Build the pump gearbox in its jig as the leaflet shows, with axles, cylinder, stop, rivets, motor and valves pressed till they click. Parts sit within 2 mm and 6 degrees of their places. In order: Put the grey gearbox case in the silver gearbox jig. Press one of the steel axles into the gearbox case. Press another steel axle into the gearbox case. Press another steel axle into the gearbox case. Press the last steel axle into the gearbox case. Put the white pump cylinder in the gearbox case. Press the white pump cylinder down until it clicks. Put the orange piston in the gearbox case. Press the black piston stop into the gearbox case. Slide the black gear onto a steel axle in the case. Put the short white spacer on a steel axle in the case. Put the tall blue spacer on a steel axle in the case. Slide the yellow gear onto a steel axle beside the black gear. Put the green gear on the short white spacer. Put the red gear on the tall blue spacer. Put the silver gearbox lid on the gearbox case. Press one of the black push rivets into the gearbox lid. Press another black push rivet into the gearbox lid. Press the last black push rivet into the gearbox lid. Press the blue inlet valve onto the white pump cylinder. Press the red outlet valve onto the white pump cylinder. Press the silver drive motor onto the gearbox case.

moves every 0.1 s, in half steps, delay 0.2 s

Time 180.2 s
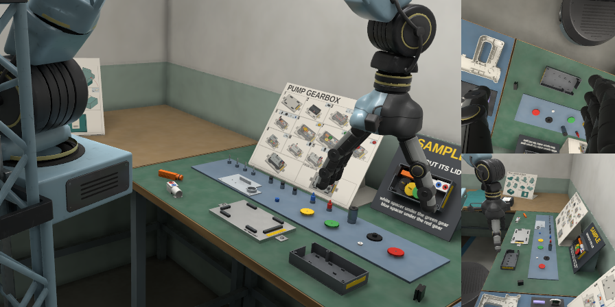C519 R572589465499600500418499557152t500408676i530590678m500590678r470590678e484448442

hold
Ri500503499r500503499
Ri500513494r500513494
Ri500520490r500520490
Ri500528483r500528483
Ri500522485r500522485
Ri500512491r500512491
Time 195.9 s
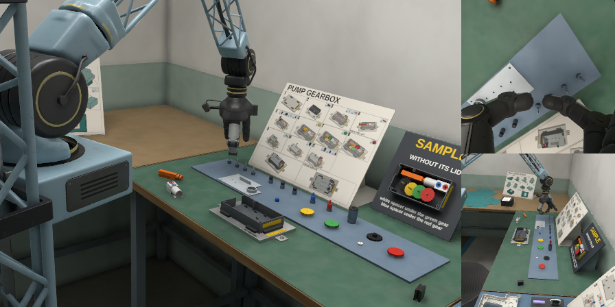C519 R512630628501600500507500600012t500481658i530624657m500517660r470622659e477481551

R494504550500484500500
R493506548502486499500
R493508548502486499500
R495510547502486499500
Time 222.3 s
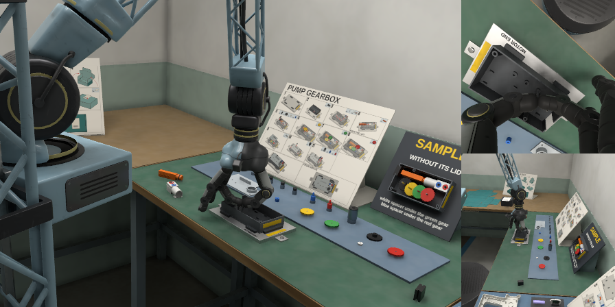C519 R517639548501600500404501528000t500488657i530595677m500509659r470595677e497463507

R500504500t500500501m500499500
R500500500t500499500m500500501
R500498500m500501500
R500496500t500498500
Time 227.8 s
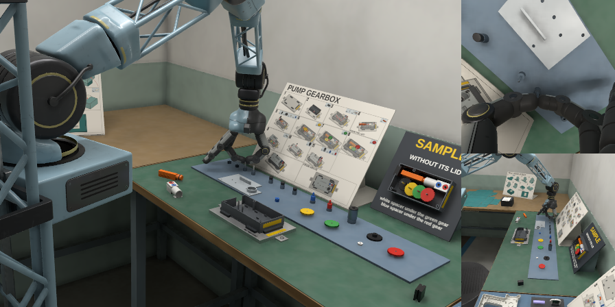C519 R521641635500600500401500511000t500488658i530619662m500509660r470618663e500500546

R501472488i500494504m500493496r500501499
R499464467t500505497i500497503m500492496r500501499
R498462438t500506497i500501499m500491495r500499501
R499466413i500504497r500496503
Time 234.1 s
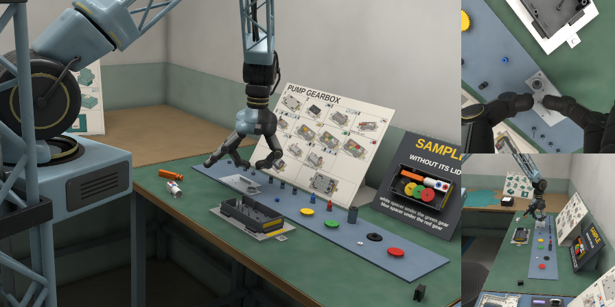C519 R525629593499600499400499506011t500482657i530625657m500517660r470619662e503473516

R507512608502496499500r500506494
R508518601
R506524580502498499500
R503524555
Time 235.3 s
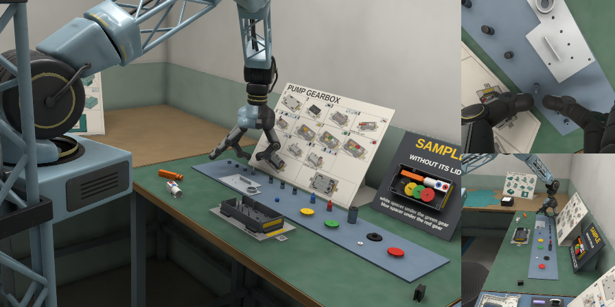C519 R527635626500600500400500503011t500482657i530625657m500517660r470619662e504494538

R500522500
R499512498
hold
R500502500
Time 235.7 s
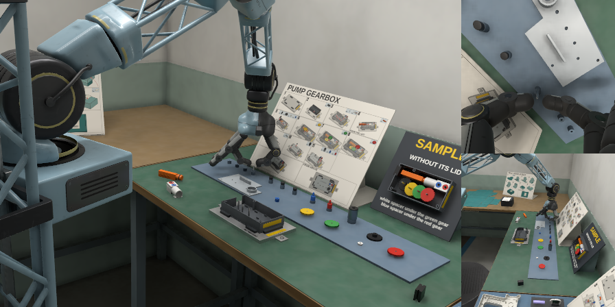C519 R527641627500600500400500503011t500482657i530625657m500517660r470619662e505498540

hold
hold
hold
Rt500501500m500498500
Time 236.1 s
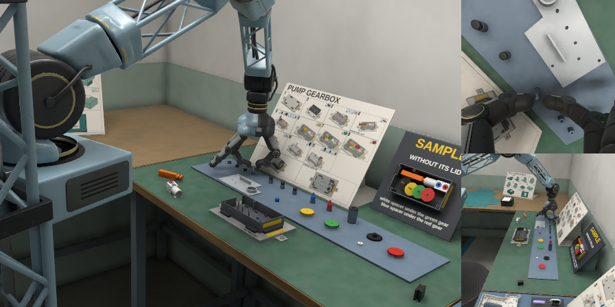C519 R527641627500600500400500503011t500482657i530625657m500517660r470619662e505498540

Rt500505500m500495500
hold
Rm500495500
Rt500504500m500495500
Rm500495500
Rt500503500
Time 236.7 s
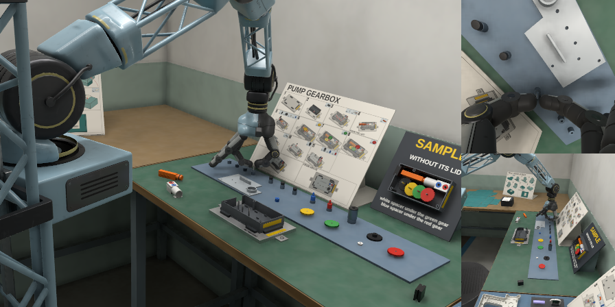C519 R527641627500600500400500503002t500486657i530625657m500511660r470619662e505498540

Rt500501500m500499500
R500498500t500502498i500499501m500495497r500505496
R500492500i500497503r500503498
R500486500t500502498i500496503m500495497r500501499
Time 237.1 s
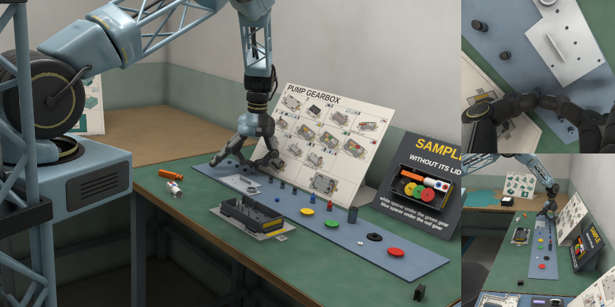C519 R527641627500600500400500503000t500488658i530625657m500509660r470619662e505498540

R499480498t500503498i500496504m500494497r500499501
R500478496t500504498i500496503r500497502
R499470480i500494505m500493496r500496503
R499462458500498500500
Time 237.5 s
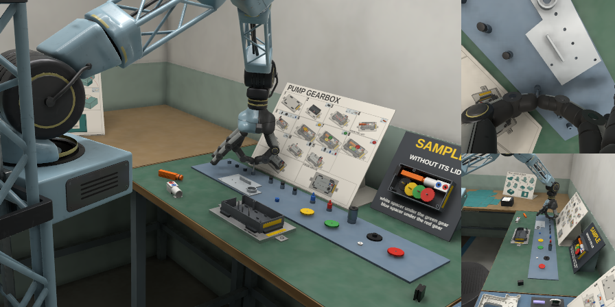C519 R527638627500600500400500503000t500488657i530620661m500508660r470620661e505496539

R498462429t500505497i500494504m500492495r500494504
R497470405t500506497i500497502m500491495r500493505
R497480396500500500500i500497502m500490495r500493505
R496486394i500495503m500489494r500493504
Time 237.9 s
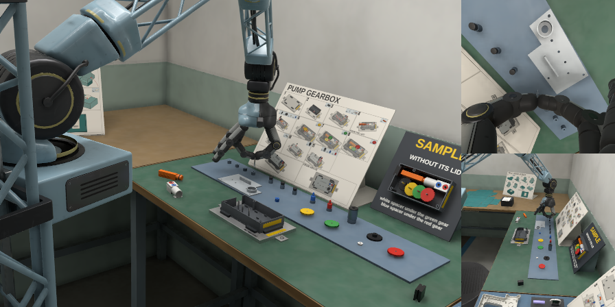C519 R527631615500600500400500502000t500488657i530613666m500508660r470614665e504487532

R496490394498498501500t500507496i500494504m500488493r500495503
R497494392t500508495i500494503m500487492r500495503
R497498392t500509495i500494503r500496503
R498500394498498501500i500495503m500486491r500495503
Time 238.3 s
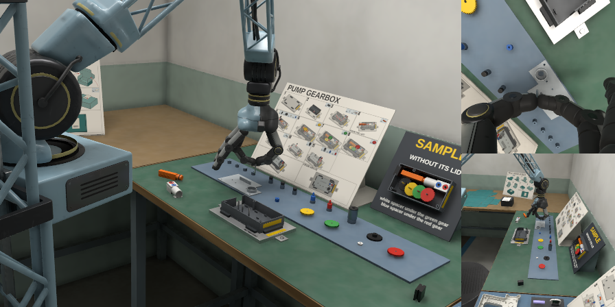C519 R526628592501600500400501501000t500488658i530608669m500508660r470607670e503475518

R498504394i500495503m500485491r500496502
R497506392t500510494i500495503m500484490
R497510392i500495502m500484489r500497501
R496514394500498500500t500511493i500496502m500483489r500496502
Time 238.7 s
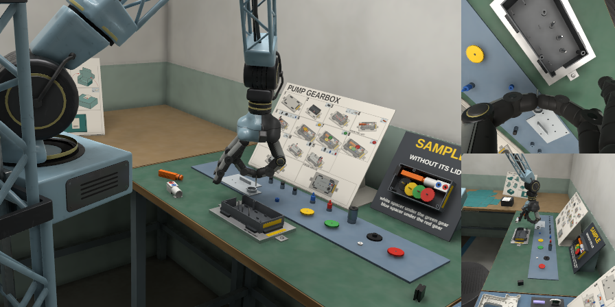C519 R525628569501600500400501500000t500488658i530602673m500508661r470601673e502466505

R496520399
R497528405i500497501r500496502
R498534429497500499500
R498534456
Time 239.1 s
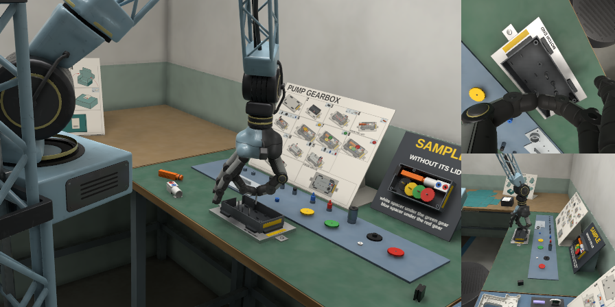C519 R525632546501600501400501499000t500488658i530597675m500508661r470598675e501461495

R499522480
R502508495500500500500
hold
hold
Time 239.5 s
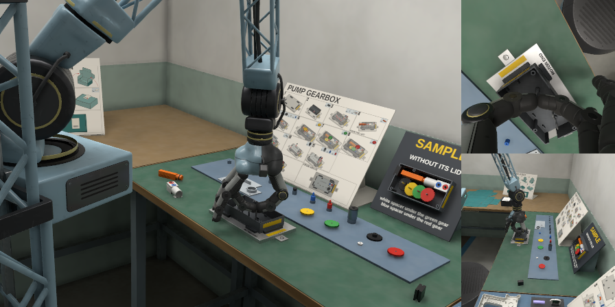C519 R524637538501600500400501499000t500488658i530595676m500508661r470596676e502463494

hold
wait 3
R499500503
R499502503
hold
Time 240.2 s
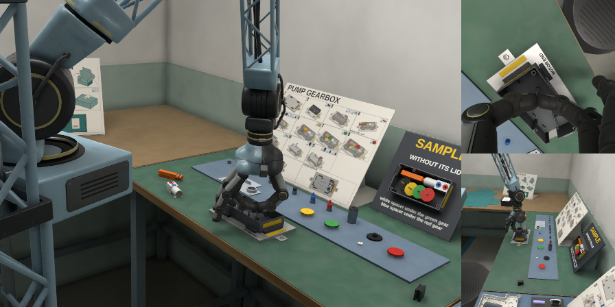C519 R525637538501600500400501499000t500488658i530595676m500508661r470596676e502463494

R500504500
R500504500
hold
hold
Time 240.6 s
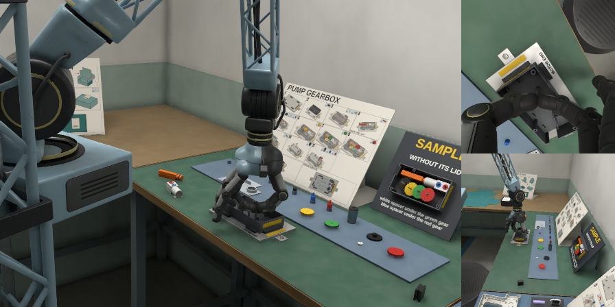C519 R524638539501600500400501499000t500488658i530595676m500508661r470596676e503463495

R500500500
hold
hold
R500506500
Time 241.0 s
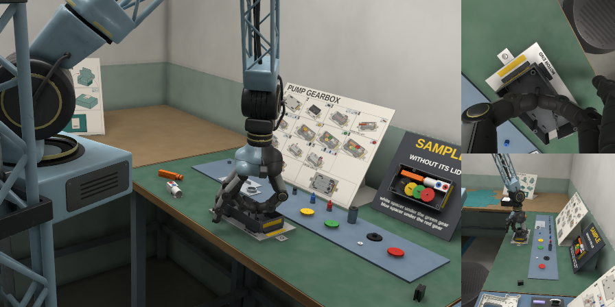C519 R524638539501600500400501499000t500488658i530595676m500508661r470596676e503463495

R500510500
R500514500
R500520500
hold
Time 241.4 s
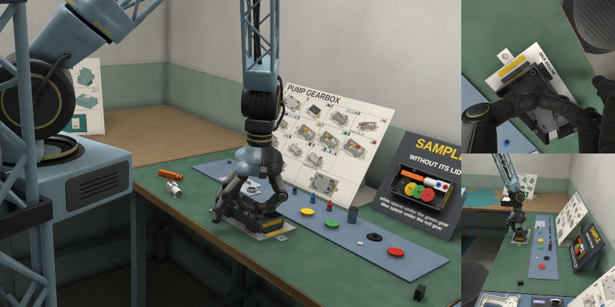C519 R524639539502600500400502499000t500488658i530595676m500508660r470596676e503464495

hold
hold
R500510500t500505498m500491496
R500504500t500500501m500499500
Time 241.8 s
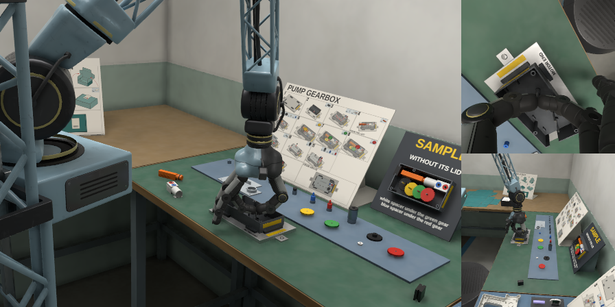C519 R524639539502600500400502499000t500488657i530595676m500508659r470596676e503464496

R500500500t500499500m500501500
R500496500
Rt500498500
R500494500t500497500i500504498m500503500r500504498
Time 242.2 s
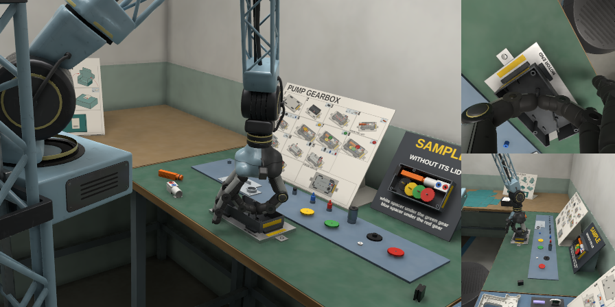C519 R524639539501600500400501499000t500488657i530595676m500509659r470596676e503464495

R500488500t500494500i500516491m500507500r500515491
R500482500t500491500i500520489m500510500r500520489
R500476500t500489501i500517490m500511501r500520488
R496474502t500492501i500515490m500508501r500514490
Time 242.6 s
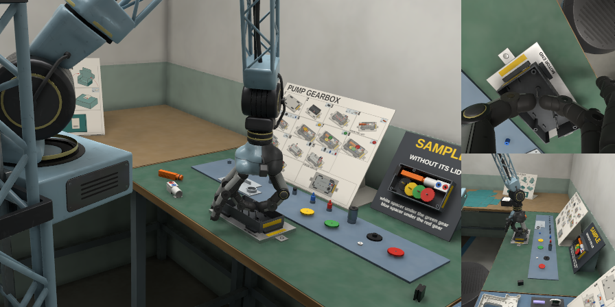C519 R525637539501600500400501499006t500484657i530604671m500513659r470604671e502463494

R482474513500496500500i500510492r500508494
R464476531500492500500t500498500i500507494
R445482550498486501500r500504496
R429488560498484501500i500505496r500503497
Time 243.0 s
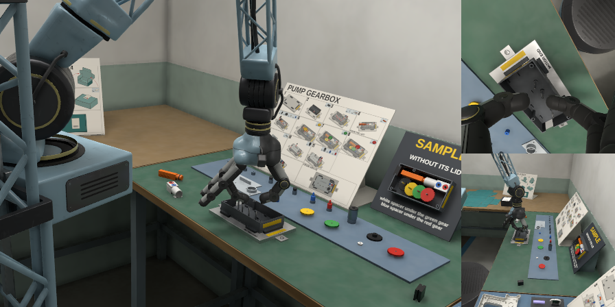C519 R522631541502600500400502497024t500475658i530622660m500522660r470621661e499459492

R423494565501482502500
R423496565501482502500
R425498564500482500500i500501499
R424500567500482500500
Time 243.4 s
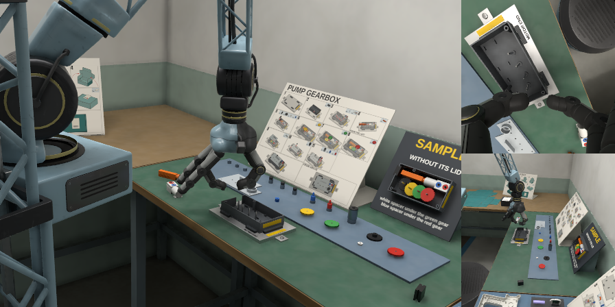C519 R507629554501600500401501485025t500474658i530624657m500523660r470624657e493457499

R422504568501482502500
R423506565501482502500
R425510564501482502500
R423512565500484500500
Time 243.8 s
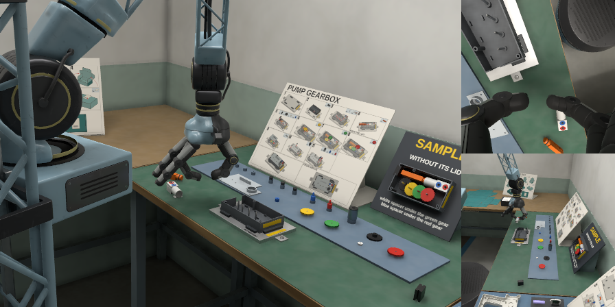C519 R491629568501600500404501472025t500474658i530625657m500523660r470624657e488458511

R426518562500484500500
R431524559501484502500
R450530543501486502500
R470530526500492500500
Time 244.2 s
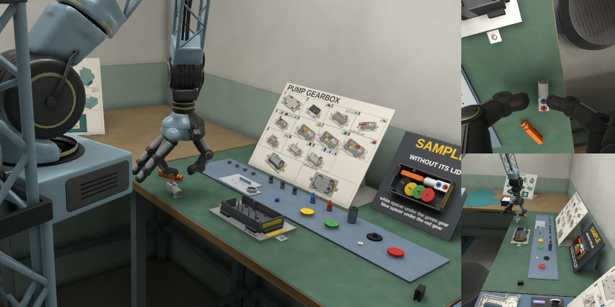C519 R474633582501600500408501460025t500474658i530625657m500523660r470624657e483462524

R487518513500496500500
hold
hold
R499500498
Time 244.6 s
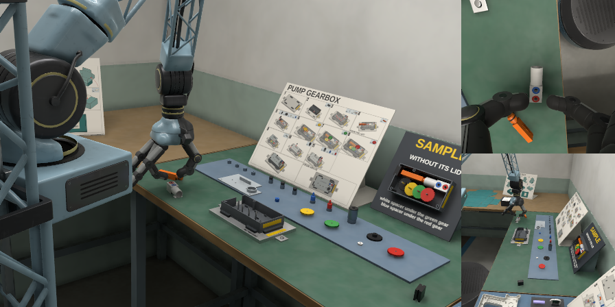C519 R469638587500600499411500455025t500474658i530625657m500523660r470624657e481467533

hold
hold
R504512500
R505526502500498500500
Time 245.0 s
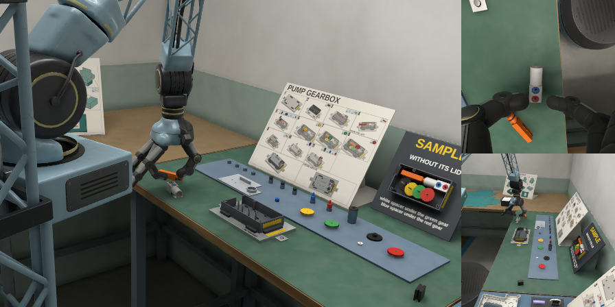C519 R468638587500600500411500455025t500474658i530625657m500523660r470624657e481467533

R504530503
R500522500
R500512500
hold
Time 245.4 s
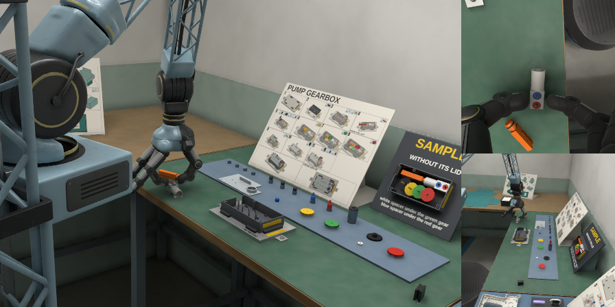C519 R469643587500600499411500454025t500474658i530625657m500523660r470624657e482470536

hold
hold
Rt500502500m500498500
Rt500505500m500495500
Rt500505500m500495500
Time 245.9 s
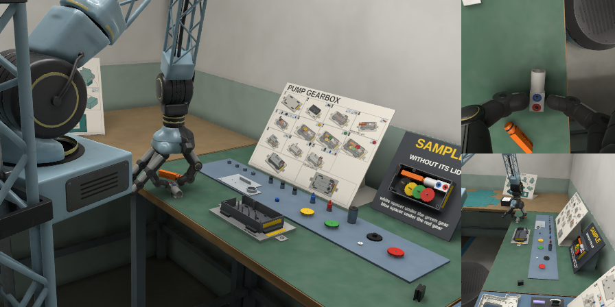C519 R469644587500600500411500454025t500474658i530625657m500523660r470624657e481471537

Rt500504500m500495500
Rt500499500m500498500
Rt500501498i500498502m500495497r500498502
Ri500496504r500495504
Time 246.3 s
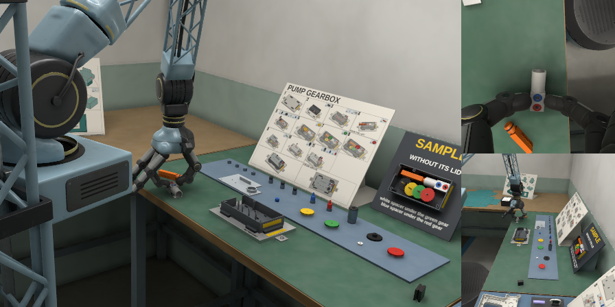C519 R469644587500600500411500454017t500478658i530625657m500519661r470624657e481471537

Rt500503499i500495504m500495498r500494505
Rr500494505
R500494500i500497502m500495499r500495504
R502488499500502500500t500504499i500494504m500494498r500494504
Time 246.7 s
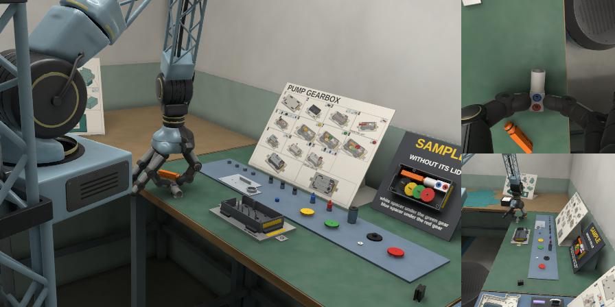C519 R469644587500600500411500454016t500478657i530620661m500517659r470619661e481471537

R504480498500508500500t500505498i500492506m500493497r500494504
R504474496501516502500t500506497i500493505m500492496r500494504
R508470494501526502500t500507497i500494504m500491496r500495504
R514470488500534500500i500495504r500495503
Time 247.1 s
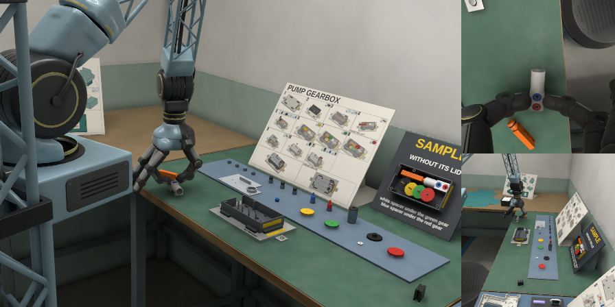C519 R470640587500600500409500458015t500478658i530614666m500517660r470613666e481469535

R520472486500536500500i500495503m500489495r500495503
R524476481500538500500t500508496i500495503m500488494r500495503
R529478481500538500500
R529480481500536500500t500509495i500496502m500486493r500496502
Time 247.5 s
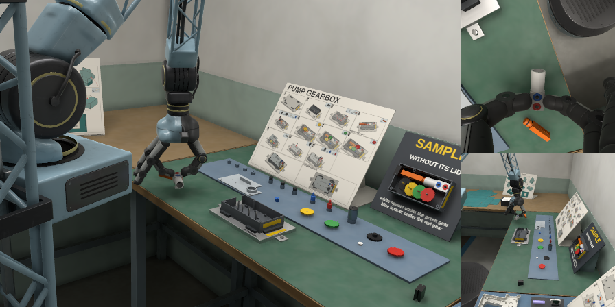C519 R474634584500600500401500485015t500479658i530606670m500517660r470606670e479462529

R529484481500536500500i500495503r500496502
R530486479498538501500t500510495i500495503m500485492r500495502
R530488479498538501500i500495503m500484492r500496502
R531488478500536500500t500511494i500495502m500484491r500496502
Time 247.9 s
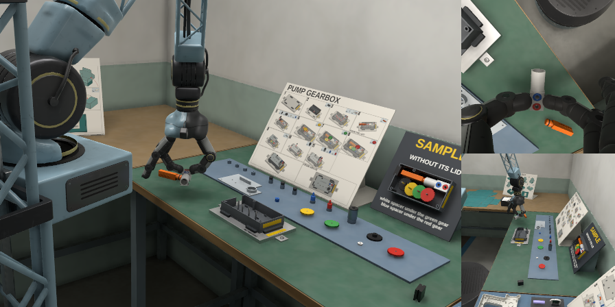C519 R479630580500600500400500510015t500479658i530602673m500517661r470602673e478459525

R531490478500536500500r500496502
R530490479500536500500i500497501
R531492478500538500500
R531492478500538500500i500499501r500498501
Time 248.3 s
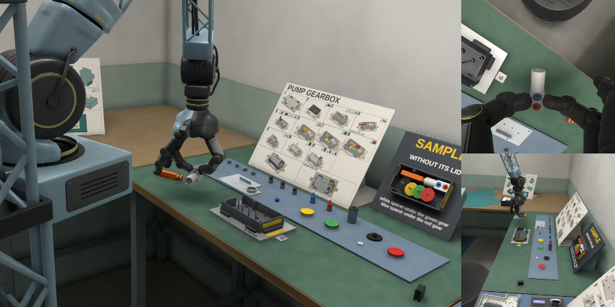C519 R486628575500600500407500537015t500479658i530596675m500517661r470597675e478457521

R531494478500536500500
R531496478500536500500
R531496478498538501500
R533496477498538501500
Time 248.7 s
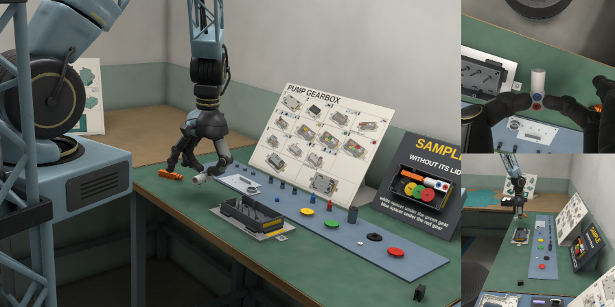C519 R493627571500600500421500562015t500479658i530596676m500517661r470595676e478455518

R533496477500536500500
R531496478499536498500
R530498476499538498500
R531500478500538500500
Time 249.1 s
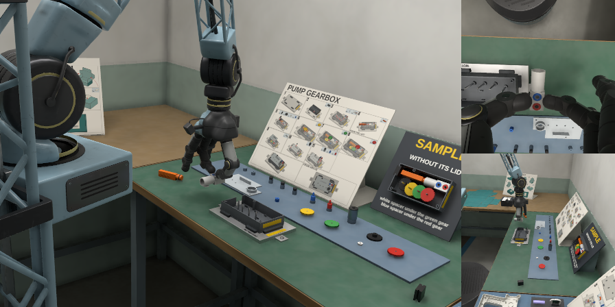C519 R500626566499600500442500581015t500479658i530595676m500517661r470595676e478454516

R533500477500536500500
R531500478500536500500
R530500479500538500500
R531500478500538500500
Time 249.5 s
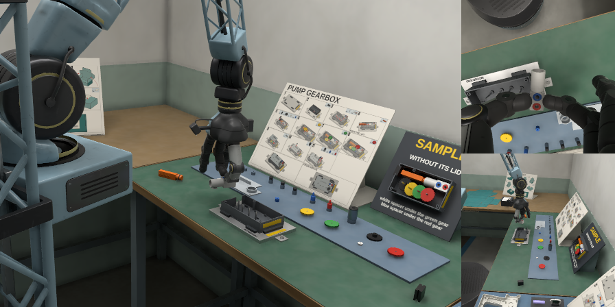C519 R506626561500600500467500594015t500479658i530595676m500517661r470595676e479454514

R533502477500536500500
R531504478500536500500
R531504478500538500500
R531504478500538500500
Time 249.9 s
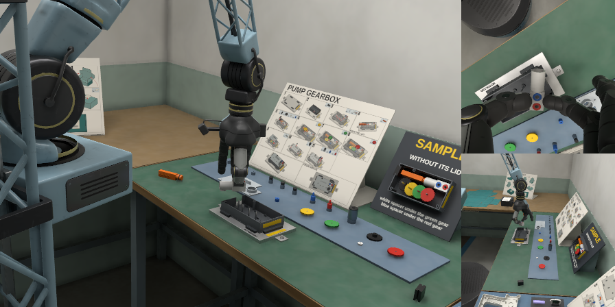C519 R513626556499600500495500600015t500479658i530595676m500517661r470595676e480454513

R533504477500536500500
R531506478500536500500
R531508478499538498500
R530510479499538498500
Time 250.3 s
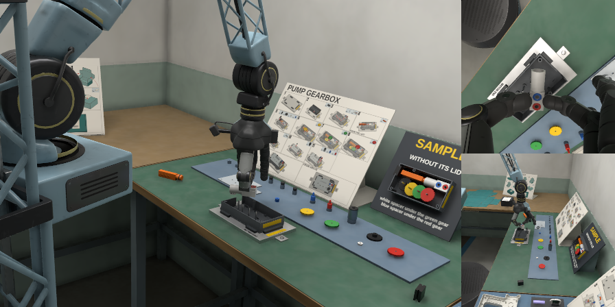C519 R521627550499600500527500596015t500479658i530595676m500517661r470595676e483455512

R530510479500536500500
R531512478502536499500
R530514480502538499500
R527516482500538500500
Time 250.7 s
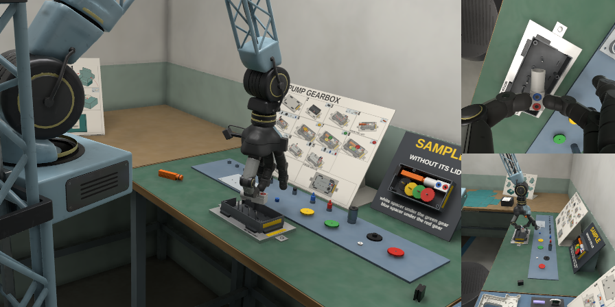C519 R527629546499600500550500587015t500479658i530595676m500517661r470595676e484457513

R524520481500536500500
R520522486500532500500
R512514492500518500500
R504506498500506500500
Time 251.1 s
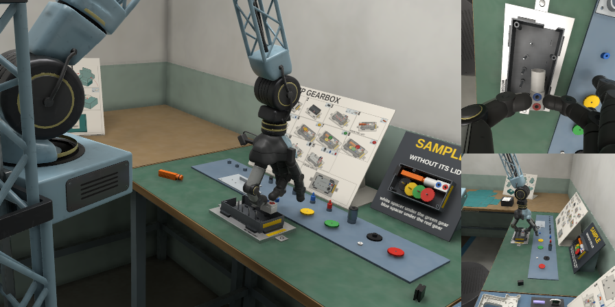C519 R532633542499600501572500570015t500479658i530595676m500517661r470595676e488460514

hold
hold
R502508499499504498500
R503518496500508500500
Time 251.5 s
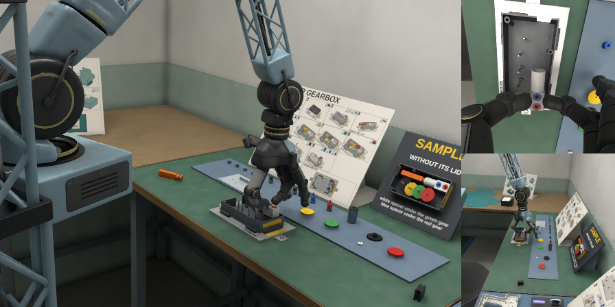C519 R533635542499600500576500566015t500479658i530595676m500517661r470595676e489461515

R504516498500506500500
hold
hold
hold
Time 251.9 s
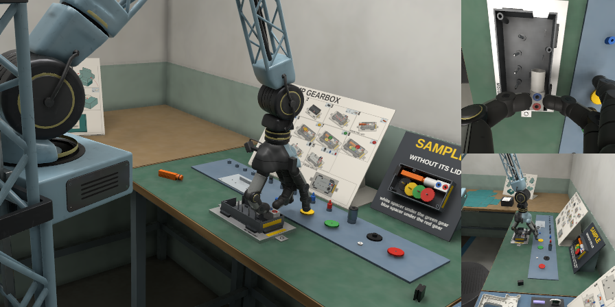C519 R534637541500600500578500563015t500479658i530595676m500517661r470595676e491463517

hold
R499500498502500499500
R497502495509500491500
R497506490517500480500
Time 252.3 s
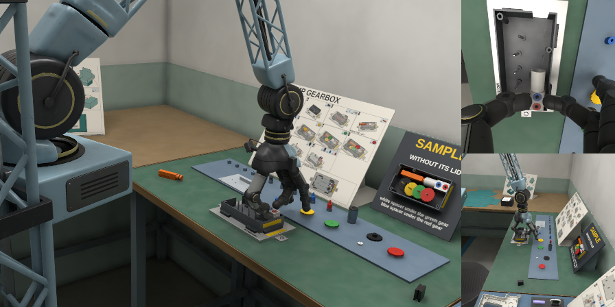C519 R534637541500600501578500563015t500479658i530595676m500517661r470595676e491463516

R496506488517500480500
R496504493513500485500
R497504495
R496502496
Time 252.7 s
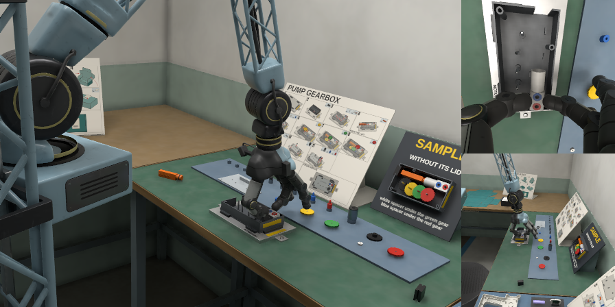C519 R534638540511599510577485562015t500479658i530595676m500517661r470595676e492461511

hold
R500502500497500504500
R504502503494500510500
R504502504488500513500
